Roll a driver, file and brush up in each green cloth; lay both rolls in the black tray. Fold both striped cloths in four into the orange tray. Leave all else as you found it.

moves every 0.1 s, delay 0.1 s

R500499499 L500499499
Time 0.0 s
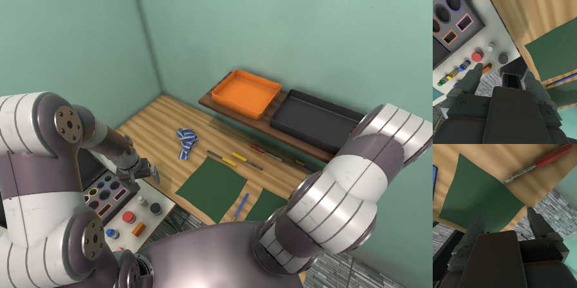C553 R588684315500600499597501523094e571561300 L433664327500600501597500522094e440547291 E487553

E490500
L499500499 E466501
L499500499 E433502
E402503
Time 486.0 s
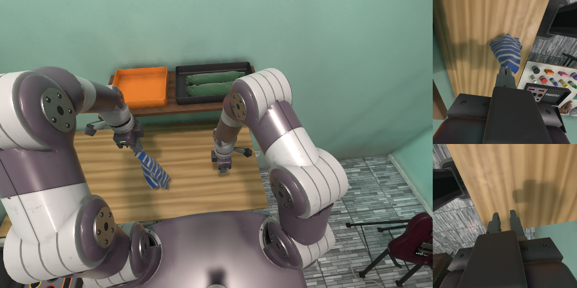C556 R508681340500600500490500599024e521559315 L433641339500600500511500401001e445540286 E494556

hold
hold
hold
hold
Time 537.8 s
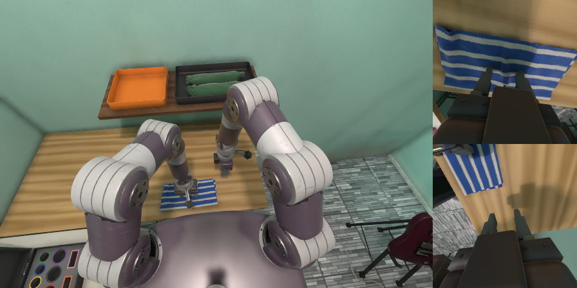C556 R510693344500600499489501599040e519570323 L469720324500600500599500511051e467594315 E494556

L499501499500500500496
hold
hold
L500501499500500501496
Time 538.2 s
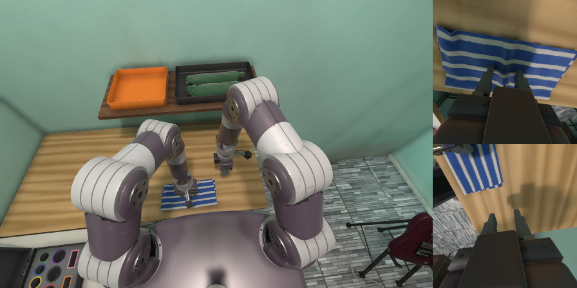C556 R510693344500600499489501599040e519570323 L469720324500600500599500511047e466594315 E494556

hold
hold
L499501499500500500496
hold
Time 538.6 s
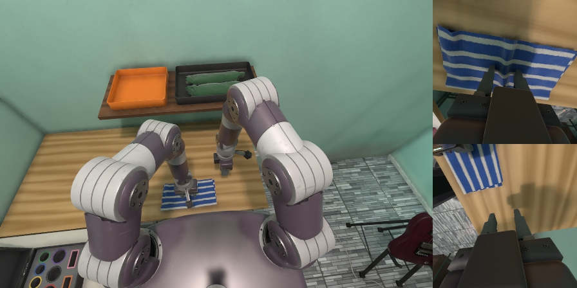C556 R510693344500600499489501599040e519570323 L469720324500600500599500511040e466594315 E494556

hold
L500501498500500500496
hold
hold
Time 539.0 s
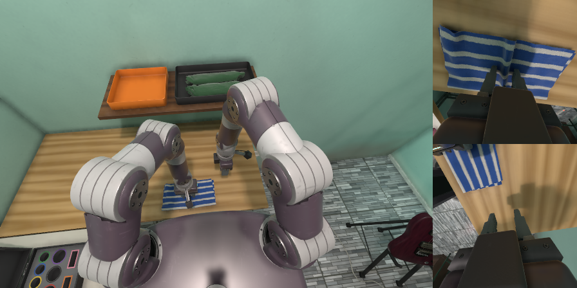C556 R510693344500600499489501599040e519570323 L469720324500600501599499511036e466594315 E494556

hold
L499501499499500501495
hold
L500501498500500500500
hold
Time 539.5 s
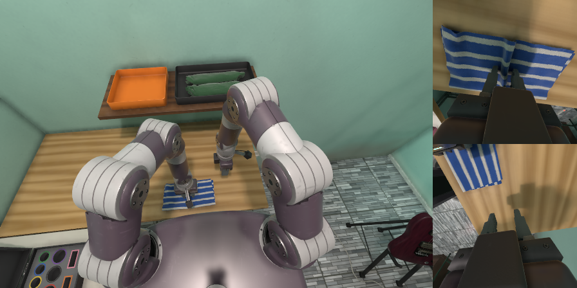C556 R510693344500600499489501599040e519570323 L469720324500600500599500511031e466594316 E494556

L500501499500500500497
hold
hold
hold
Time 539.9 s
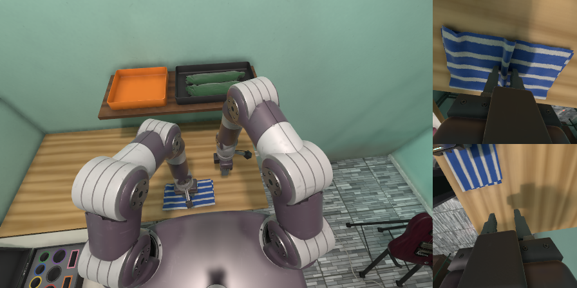C556 R510693344500600499489501599040e519570323 L469720324500600500599500511028e467594316 E494556

L499501499500500500495
hold
hold
hold
L500501498500500501496
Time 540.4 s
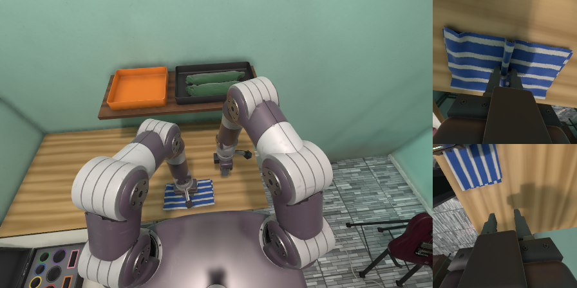C556 R510693344500600499489501599040e519570323 L469720324500600500599500511023e466594316 E494556

hold
hold
hold
L500501499500500500496
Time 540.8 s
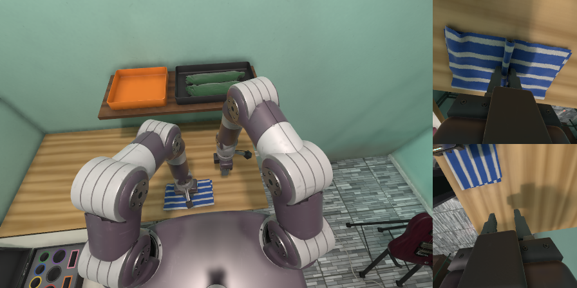C556 R510693344500600499489501599040e519570323 L469720324500600500599500511019e467594315 E494556

hold
hold
hold
L499501499500500500496
hold
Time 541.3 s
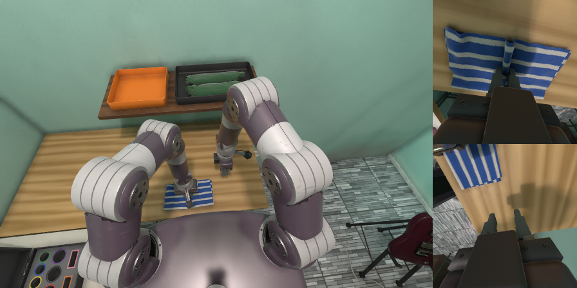C556 R510693344500600499489501599040e519570323 L469720324500600500599500511013e466594315 E494556

hold
hold
L500501498500500500495
hold
hold
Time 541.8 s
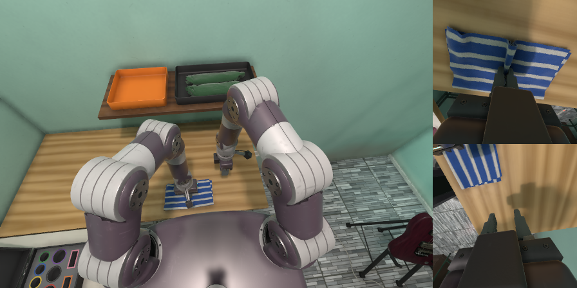C556 R510693344500600499489501599040e519570323 L469720324500600500599500511006e466594315 E494556

L500501499
hold
L500501499500500500495
hold
hold
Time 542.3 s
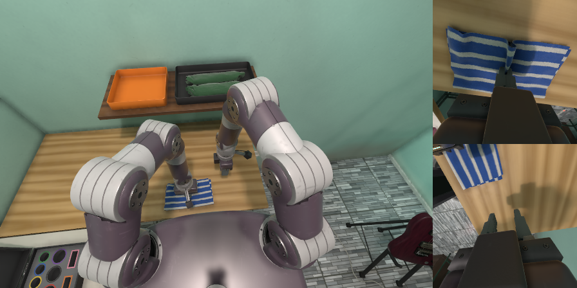C556 R510693344500600499489501599040e519570323 L469720324500600500599500511003e466594315 E494556

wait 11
L501501498
L501501498499500500500
hold
Le499502498
L501498499e498499495
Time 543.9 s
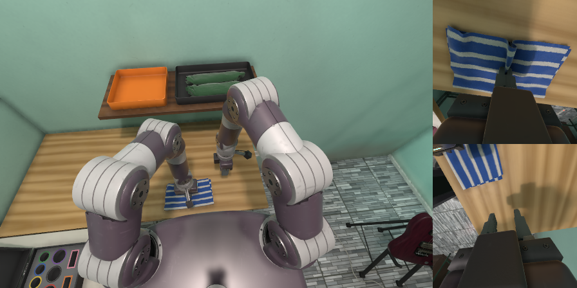C556 R510693344500600499489501599040e519570323 L469720324500600500599500511003e467593316 E494556

L501493498e498495494
L501489498e498491494
L500488499e498490495
Re500501500 L500485499e498487496
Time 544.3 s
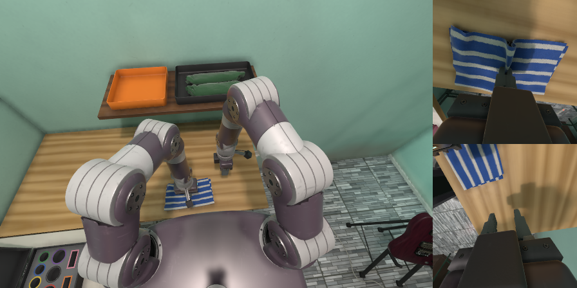C556 R510693344500600499489501599040e519570323 L469717324500600500599500511003e466590313 E494556

Re500501499 L500480500e498482495
L500477499
L500477499
L500477499
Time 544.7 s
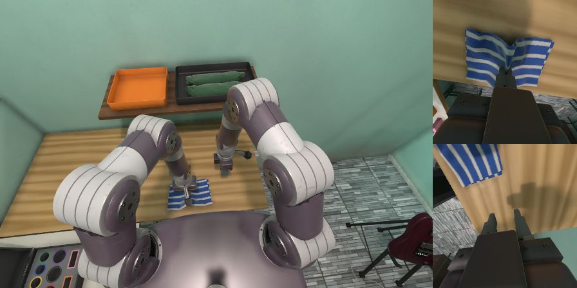C556 R510694344500600499489501599040e520570323 L469709324500600500599500511003e465582310 E494556

L500477499
L499477500
L498476501
L498475502
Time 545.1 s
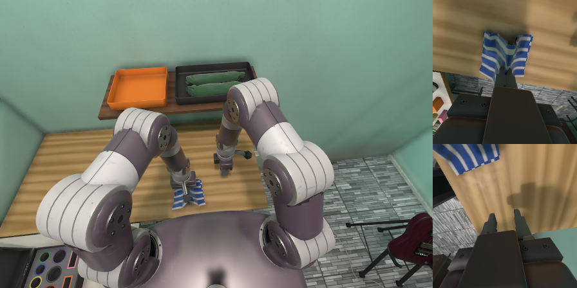C556 R510694344500600499489501599040e520570323 L468698324500600500599500511003e464572306 E494556

L497475502
L495479502500504500500
L492485504500510500500
L490489504500513500500
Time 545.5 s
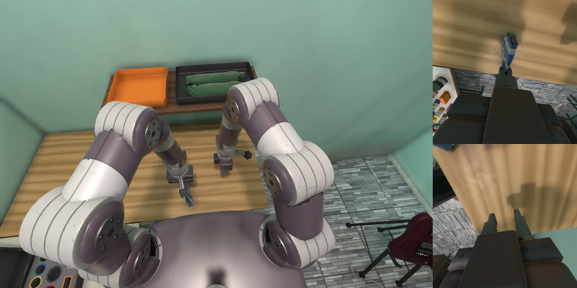C556 R510694344500600499489501599040e520570323 L467688326500600500600500506003e461565302 E494556

L489490505500514500500
L489490505500514500500
L490489504500513500500
L490489504500513500500
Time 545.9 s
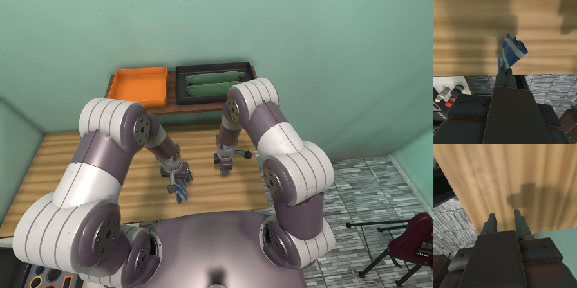C556 R510694344500600499489501599040e520570323 L462684328500600500599500485003e457562300 E494556

L490490504500514500500
L489490504500514501500
L489489504500513501500
L493492503500509500500
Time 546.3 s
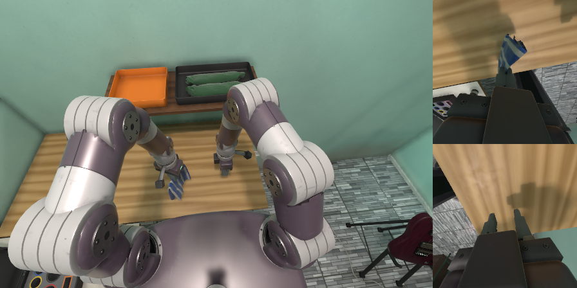C556 R510694344500600499489501599040e520570323 L457680330500600500594500465003e454559299 E494556

hold
hold
hold
hold
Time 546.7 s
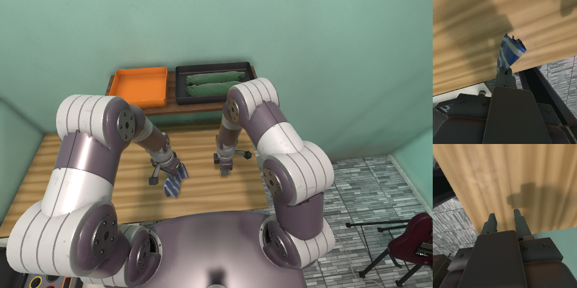C556 R510694344500600499489501599040e520570323 L456678331500600500592500460003e454559299 E494556

hold
hold
hold
hold
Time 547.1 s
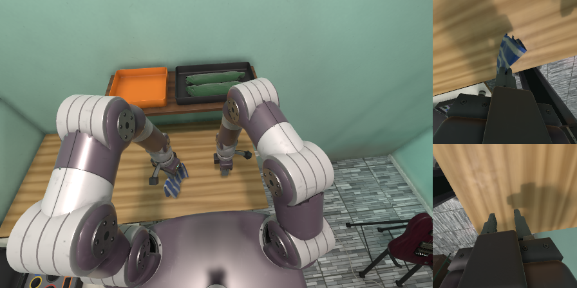C556 R510694344500600499489501599040e520570323 L456678331500600500592500460003e454559299 E494556

hold
hold
hold
hold
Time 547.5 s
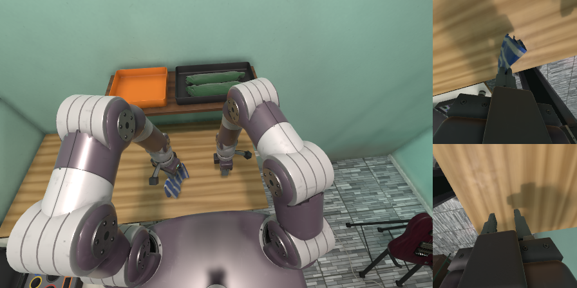C556 R510694344500600499489501599040e520570323 L456678331500600500592500460003e454559299 E494556

hold
hold
hold
hold
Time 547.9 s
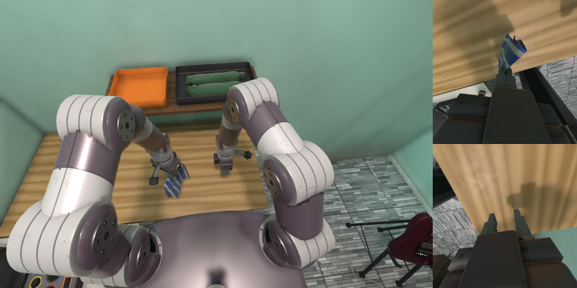C556 R510694344500600499489501599040e520570323 L456678331500600500592500460003e454559299 E494556

hold
hold
R500497499 L500497499
R500493499e500493502 L500493499e499496498
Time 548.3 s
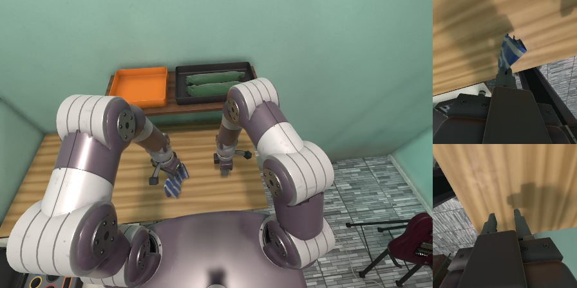C556 R510694344500600499489501599040e520570323 L456678331500600500592500460003e454559299 E494556

R501488499e500488503 L500488499e500490499
R501483499e500483502 L500483499e500484501
R500478499e500479501 L500478499e500479501
R500474499e500475500 L501474499e500475500
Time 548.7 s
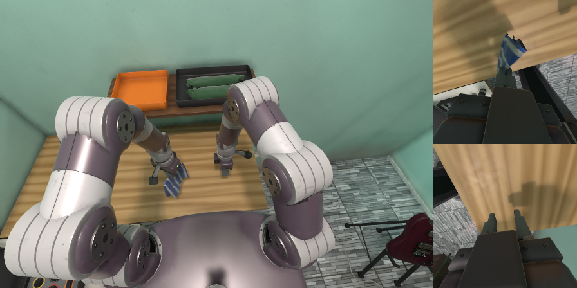C556 R510693344500600499489501599040e520568323 L456678331500600500592500460003e454558298 E494556

R500471499e501473499 L501471499e500473498
R501471499e501473498 L500471499e500474497
R501475499e501477500 L500475499e500477500
R500479499e500479501 L500478499e500479502
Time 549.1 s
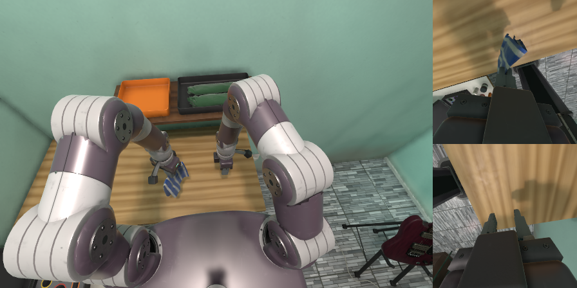C556 R510691344500600500489500599040e520567323 L456676331500600500592500460003e454556297 E494556

R500479499e500480501 L501479499e500479501
R500479499e500479501 L501479499e500479501
R500477499e500478500 L500477499e500478500
R500477499e501478500 L500477499e500478500
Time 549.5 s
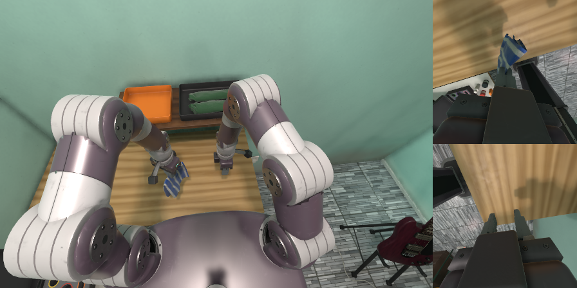C556 R510692344500600499489501599040e520567322 L456676331500600500592500460003e454556297 E494556

R501478499e501479500 L500478499e500479500
R501480499e500480501 L500479499e500480501
R500479499e500480501 L501479499e500480501
R500478499e500479500 L501478499e500479500
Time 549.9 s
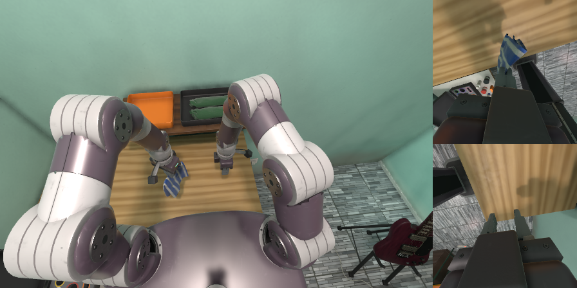C556 R510691344500600499489501599040e520567323 L456676331500600500592500460003e454556297 E494556

R500478499e500479500 L500478499e500480500
R500479499e500480501 L500479499e500480501
R500481499e500482502 L500481499e500481503
R501485499e499485503 L500485499e501484504
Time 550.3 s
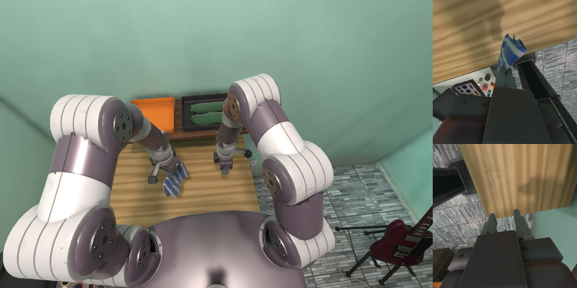C556 R510691344500600499489501599040e520567323 L456676331500600500592500460003e454557298 E494556

R501490499e500490503 L501490499e501489503
L501495499
hold
hold
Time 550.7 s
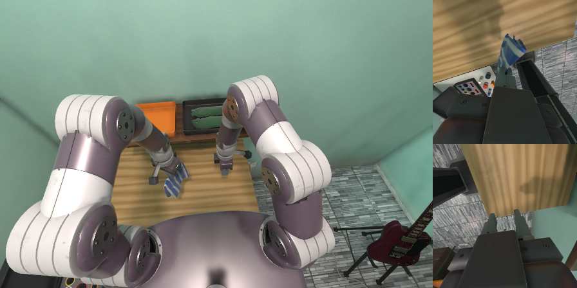C556 R510693344500600499489501599040e519569323 L456678331500600500592500460003e454559298 E494556

hold
hold
hold
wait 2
L495489502502507501500
